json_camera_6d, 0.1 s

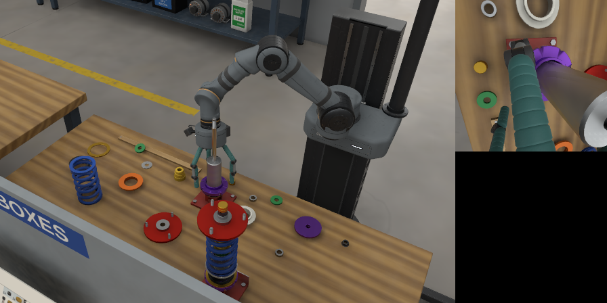R -51 94 1556, 2 89 45, 20 44 -88, 120. Base. Camera 1159, 2 -76 -65
{"arm": {"position": [-0.051, 0.094, 1.556], "rotation": [0.981, -0.105, 0.166, 0.195, 0.436, -0.878], "gripper": 0.120}, "base": [0.000, 0.000, 0.000]}

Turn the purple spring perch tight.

{"arm": {"position": [-0.057, 0.096, 1.554], "rotation": [0.913, -0.244, 0.327, 0.401, 0.397, -0.825], "gripper": 0.120}, "base": [0.000, 0.000, 0.000]}
